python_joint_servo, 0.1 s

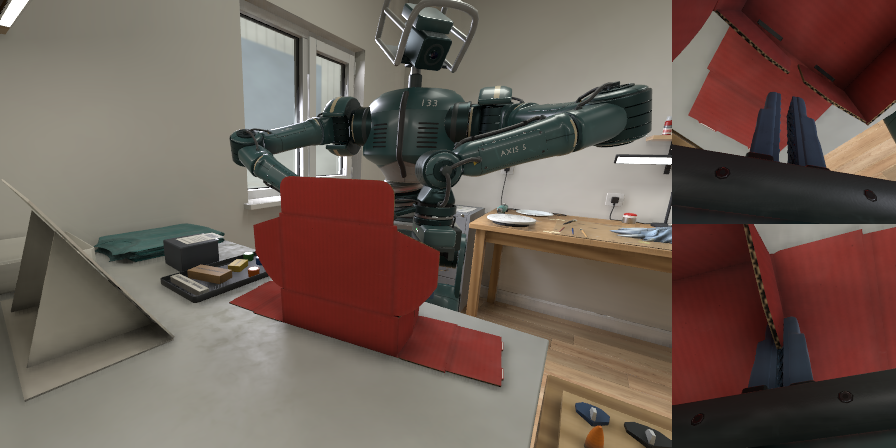R joints 76 32 -110 105 -134 65 -89, 460 -114 826, 38 0 -93, -3 -100 -1, 2. L joints 87 35 -106 98 85 -72 -4, 458 142 899, 1 -1 -100, -93 -37 0, 8. Torso joints 438. Base. Camera 988 218 1127, -88 -42 -22, -44 90 2
right.servo_j([1.325, 0.566, -1.925, 1.838, -2.346, 1.132, -1.554])
right.gripper.move(0.002)
left.servo_j([1.527, 0.613, -1.853, 1.708, 1.489, -1.265, -0.076])
left.gripper.move(0.008)
torso.move(0.438)
base.move(0.000, 0.000, 0.000)

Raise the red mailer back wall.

right.servo_j([1.313, 0.565, -1.932, 1.823, -2.358, 1.119, -1.552])
right.gripper.move(0.000)
left.servo_j([1.498, 0.734, -1.843, 1.711, 1.473, -1.257, 0.220])
left.gripper.move(0.009)
